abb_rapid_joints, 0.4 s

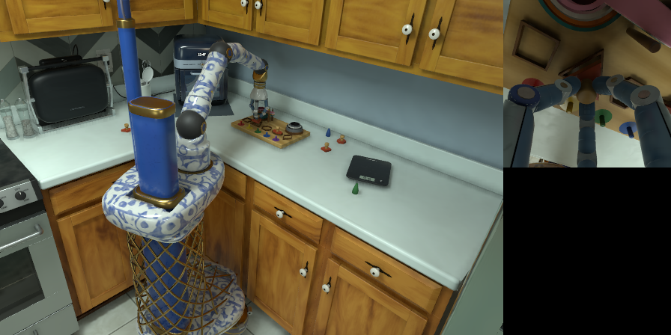R joints -5 45 -17 73 13 65 98, 620 -48 80, -1 0 -100, -36 -93 0, 16, tips 0 -16 146, 13 7 146, -14 8 146. Torso joints 580. Base. Camera -1049 -700 795, 81 32 -50, 40 -92 4
MoveAbsJ [-5.0,44.8,-17.0,72.9,13.4,64.7,98.3], vmax, fine, tool0;
g_MoveTo 15.6;
Set_thumb [0.0,-16.1,146.5];
Set_index [13.2,7.4,146.5];
Set_middle [-14.1,7.9,146.3];
Set_torso [580.3];
Set_base [0.0,0.0,0.0];

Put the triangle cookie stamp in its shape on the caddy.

MoveAbsJ [-4.6,44.9,-16.4,74.6,14.0,62.2,97.1], vmax, fine, tool0;
g_MoveTo 1.0;
Set_thumb [0.0,-8.7,142.5];
Set_index [1.9,1.7,141.1];
Set_middle [-3.5,1.4,140.9];
